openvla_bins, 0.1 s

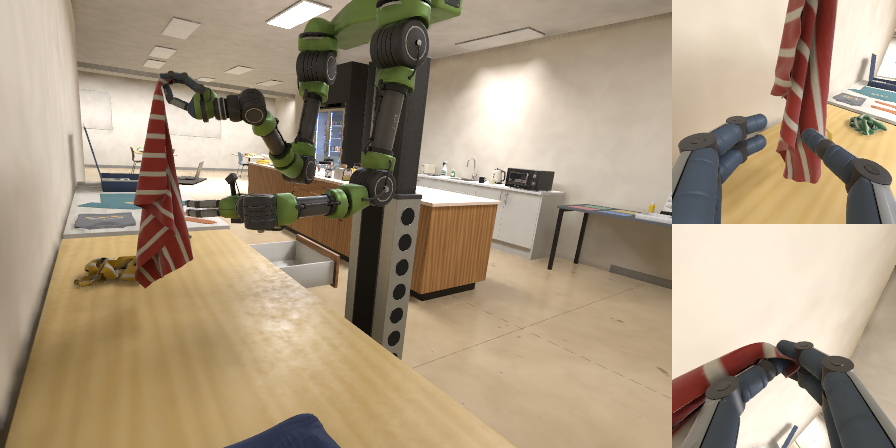R -455 -384 990, -85 -53 -8, 50 -83 23, 0, tips 0 -3 144, 12 1 146, -12 2 146. L -363 -47 970, -95 -3 30, 30 -18 94, 34, tips 0 26 145, 12 -25 147, -12 -25 146. Base. Camera 1309, 7 -98 -21

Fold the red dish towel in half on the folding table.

128 128 128 128 128 128 0 128 128 128 128 128 128 128 128 128 122 120 129 128 117 124 71 128 128 128 128 128 128 128 128 128 128 128 128
